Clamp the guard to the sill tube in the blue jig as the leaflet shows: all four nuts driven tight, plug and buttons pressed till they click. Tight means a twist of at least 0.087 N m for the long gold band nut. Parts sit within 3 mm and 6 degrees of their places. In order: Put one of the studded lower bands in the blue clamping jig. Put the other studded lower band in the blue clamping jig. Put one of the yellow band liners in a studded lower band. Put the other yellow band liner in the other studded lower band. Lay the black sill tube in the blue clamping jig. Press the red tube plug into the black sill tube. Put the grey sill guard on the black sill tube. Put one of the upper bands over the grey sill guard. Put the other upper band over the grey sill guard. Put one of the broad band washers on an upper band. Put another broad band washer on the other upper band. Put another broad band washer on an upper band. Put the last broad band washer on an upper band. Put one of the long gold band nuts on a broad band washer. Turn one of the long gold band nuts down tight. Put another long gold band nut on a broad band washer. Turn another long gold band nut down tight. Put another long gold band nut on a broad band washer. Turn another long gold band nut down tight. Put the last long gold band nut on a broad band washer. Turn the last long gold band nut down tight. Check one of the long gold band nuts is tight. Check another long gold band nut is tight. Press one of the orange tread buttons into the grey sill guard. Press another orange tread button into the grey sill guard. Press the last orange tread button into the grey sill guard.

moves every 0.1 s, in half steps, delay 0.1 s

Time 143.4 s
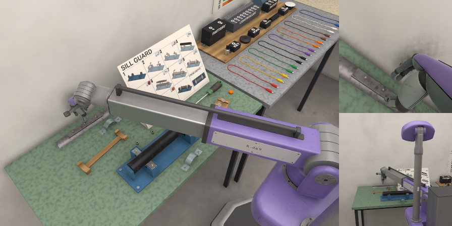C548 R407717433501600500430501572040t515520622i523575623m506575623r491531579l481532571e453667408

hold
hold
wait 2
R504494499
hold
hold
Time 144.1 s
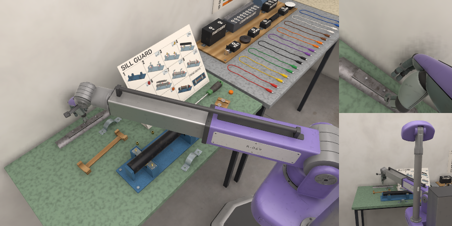C548 R407717433500600500430500571040t515520622i523575623m506575623r491531579l481532571e453668409

R502496500
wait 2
R504522499
R506544499498498502500
R506554499
R504546499
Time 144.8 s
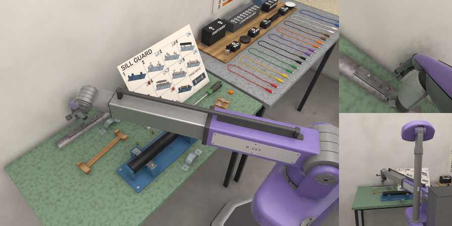C548 R407722433500600500430500571040t515520622i523575623m506575623r491531579l481532571e453671408

R502534500
R502524500
R504512499
hold
hold
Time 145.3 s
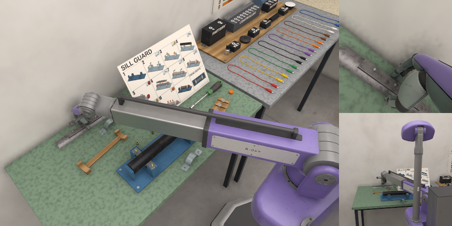C548 R407729433500600499429500571040t515520622i523575623m506575623r491531579l481532571e454679409

hold
Rt500504500i500495500m500496500
Rt500506500i500493500m500495500
Ri500493500m500495500
Rt500505500i500493500m500495500
Rt500504500i500493500m500495500
Rt500504500i500496500m500495500
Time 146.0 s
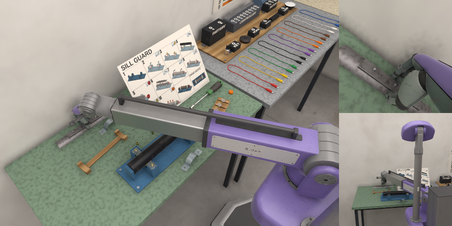C548 R407729433500600499429500571027t515526622i523568623m506569623r491531579l481532571e454679409

R502498500t500504500i500498500m500497500
Rt501507498i499493499m500496499r500500499l501500500
Rt502522491i498485496m500489495r500499496l501500497
Rt505534483i497478494m499482492l502499496
Rt505537481i497477493m499481491r500499496
Rt505537481i497476492m499481491r500499496l502500496
Rr500499496l502500496
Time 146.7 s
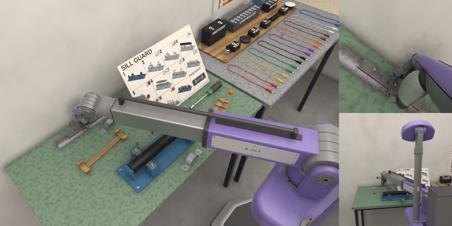C548 R407730433499600500429500571020t515530622i524564623m506565623r492530575l483531567e454679409

Rr500499496
Rt505538480r500499496l501499496
R502494500
R502478500r500499496l500499496
R504458497r500499496
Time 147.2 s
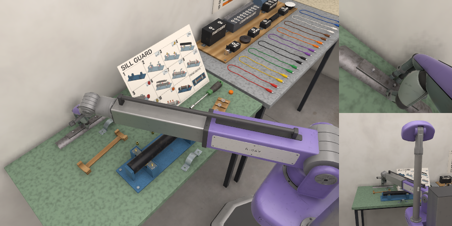C548 R407729433500600499430500571020t516529622i527563623m507564622r492529571l484530561e454679408

R516432485
R531418468t508538479i493479493r500500496l500501499
R552420449
R566434432
R577448424
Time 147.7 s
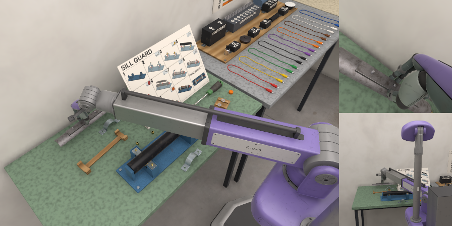C548 R412716427499600500429500571020t514530622i524564623m507565623r492528566l483531557e459667403

R581454424500498498500t506537480i496476492r500501497l501500500
R585456425
R587460427
R589462428
R594464430
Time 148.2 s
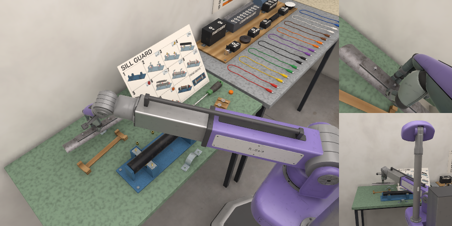C548 R431706409499600500429500570019t517530622i520565623m507564622r492529565l484531556e478658387

R594466434
R595468436t502537480m499483492
R592472442
R586476447
R572482460
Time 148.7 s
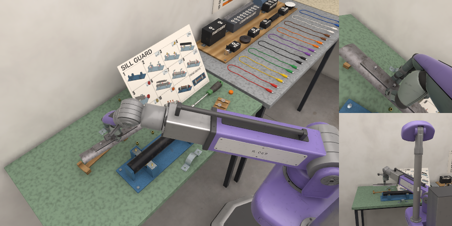C548 R453699393499600500429500570019t518530622i520565623m507563622r492529564l484531556e500653374

R556486470t501537480
R532490485
hold
R502494500500500500500
R500496502
